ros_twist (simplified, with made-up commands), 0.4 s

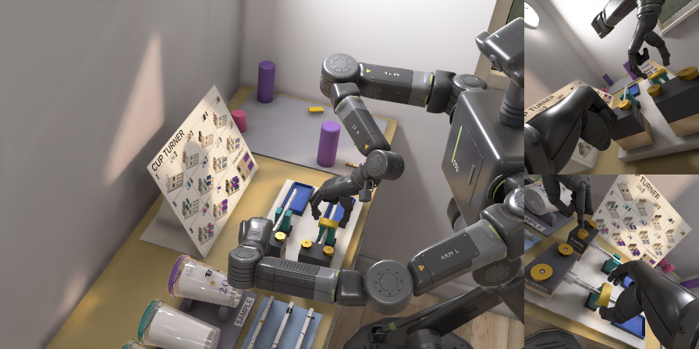R 363 -49 917, 1 2 -100, 91 -42 0, 51, tips 15 14 124, 23 80 125, 6 80 126, -10 41 66, -21 39 60. L 536 36 917, -16 -53 -84, 18 82 -55, 0, tips 21 -44 80, 17 -51 125, 6 -43 75, -10 -40 67, -22 -39 60. Base. Camera 669 1136 2029, -8 -77 -63, -100 6 6

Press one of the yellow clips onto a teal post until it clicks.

right_twist: {linear: {x: 0.000, y: 0.000, z: 0.001}, angular: {x: 0.00, y: 0.00, z: 0.00}}
right_gripper: {position: 0.039}
right_thumb: {thumb_x: 0.000, thumb_y: 0.012, thumb_z: 0.000}
right_index: {index_x: 0.000, index_y: -0.018, index_z: 0.000}
right_middle: {middle_x: 0.000, middle_y: -0.016, middle_z: 0.000}
right_ring: {ring_x: 0.000, ring_y: 0.000, ring_z: 0.000}
right_little: {little_x: 0.000, little_y: 0.000, little_z: 0.000}
left_twist: {linear: {x: 0.000, y: 0.000, z: 0.000}, angular: {x: 0.00, y: 0.00, z: 0.00}}
left_gripper: {position: 0.000}
left_thumb: {thumb_x: 0.000, thumb_y: 0.000, thumb_z: 0.000}
left_index: {index_x: 0.000, index_y: 0.000, index_z: 0.000}
left_middle: {middle_x: 0.000, middle_y: 0.000, middle_z: 0.000}
left_ring: {ring_x: 0.000, ring_y: 0.000, ring_z: 0.000}
left_little: {little_x: 0.000, little_y: 0.000, little_z: 0.000}
cmd_vel: {linear: {x: 0.000, y: 0.000}, angular: {z: 0.000}}
